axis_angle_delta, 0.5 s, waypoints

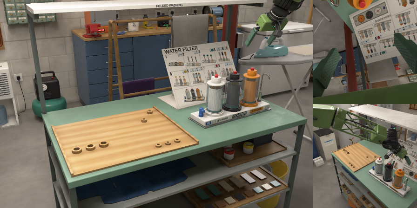R 950 -155 325, 57 11 -81, -19 98 1, 104. Base. Camera -344 489 592, 92 -13 -38, -15 -99 0

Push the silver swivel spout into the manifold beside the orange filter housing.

done
